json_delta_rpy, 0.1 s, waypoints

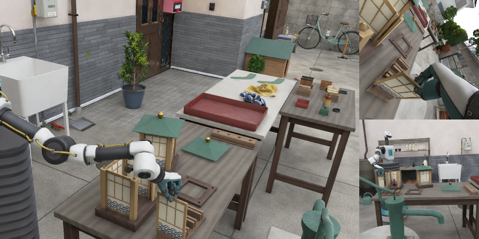R 617 -560 967, 24 -23 -94, 83 54 8, 0, tips 15 39 124, 25 54 127, 5 54 125, -10 38 59, -21 40 53. Base. Camera 124 -1485 1758, 43 81 -40, 89 -44 8

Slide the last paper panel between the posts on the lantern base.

{"arm": {"position": {"x": 0.0, "y": 0.0, "z": 50.0}, "rotation": {"roll": -0.1, "pitch": -0.1, "yaw": 0.5}, "thumb": {"thumb_x": 3.0, "thumb_y": 24.9, "thumb_z": -11.0}, "index": {"index_x": -3.4, "index_y": -10.8, "index_z": -3.9}, "middle": {"middle_x": -0.2, "middle_y": -10.9, "middle_z": -5.8}, "ring": {"ring_x": -0.6, "ring_y": 0.4, "ring_z": -0.3}, "little": {"little_x": 0.4, "little_y": 0.2, "little_z": 0.6}}, "base": {"forward": -0.2, "left": -0.1, "turn_left": 0.0}}
